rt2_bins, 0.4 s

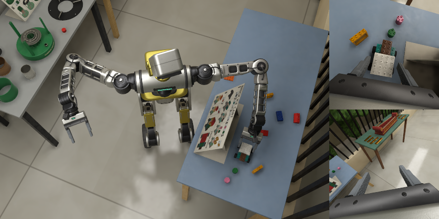R 334 -436 412, 79 21 -57, 26 -97 0, 82. L 386 437 85, 43 -25 -87, -49 -87 0, 75. Base. Camera 928 -21 1914, -42 1 -91, 11 99 -4

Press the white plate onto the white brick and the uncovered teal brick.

0 128 128 128 128 128 128 64 129 128 129 128 128 128 175 128 128 128
